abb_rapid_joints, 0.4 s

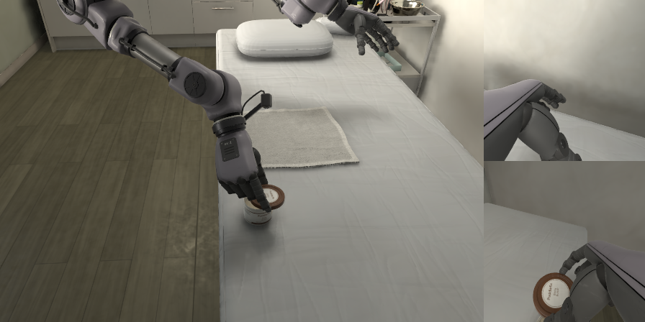R joints -26 0 99 149 40 -96, 329 -211 98, 33 22 -92, 54 -84 -1, 48, tips 15 -1 124, 23 78 125, 5 45 63, -12 43 55, -28 40 51. L joints -39 17 101 -58 -21 148, 325 361 227, 67 -32 -66, -42 -91 2, 96, tips 15 12 123, 26 -105 124, 5 -106 125, -16 -106 122, -40 -102 103. Torso joints 679. Base. Camera 631 -699 603, -47 65 -59, 81 58 0
T_ROB_R: MoveAbsJ [-25.6,0.5,99.5,148.9,39.8,-96.0], vmax, fine, tool0;
T_ROB_R: g_MoveTo 47.6;
T_ROB_R: Set_thumb [15.4,-1.1,124.1];
T_ROB_R: Set_index [23.3,78.2,125.3];
T_ROB_R: Set_middle [5.0,44.8,62.9];
T_ROB_R: Set_ring [-11.8,42.8,55.5];
T_ROB_R: Set_little [-27.8,40.4,50.8];
T_ROB_L: MoveAbsJ [-39.4,17.2,101.2,-57.7,-20.9,147.8], vmax, fine, tool0;
T_ROB_L: g_MoveTo 96.0;
T_ROB_L: Set_thumb [15.0,12.0,123.1];
T_ROB_L: Set_index [25.9,-105.4,124.4];
T_ROB_L: Set_middle [5.0,-106.2,125.3];
T_ROB_L: Set_ring [-16.1,-106.4,121.7];
T_ROB_L: Set_little [-39.7,-102.0,103.2];
Set_torso [679.2];
Set_base [0.0,0.0,0.0];

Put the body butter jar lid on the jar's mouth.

T_ROB_R: MoveAbsJ [-28.6,-0.6,101.3,147.7,38.5,-96.0], vmax, fine, tool0;
T_ROB_R: g_MoveTo 32.1;
T_ROB_R: Set_thumb [18.9,23.1,124.0];
T_ROB_R: Set_index [21.3,58.2,121.3];
T_ROB_R: Set_middle [5.0,44.8,62.8];
T_ROB_R: Set_ring [-11.7,43.0,55.2];
T_ROB_R: Set_little [-27.6,40.6,50.8];
T_ROB_L: MoveAbsJ [-39.4,17.1,101.2,-57.8,-20.9,147.9], vmax, fine, tool0;
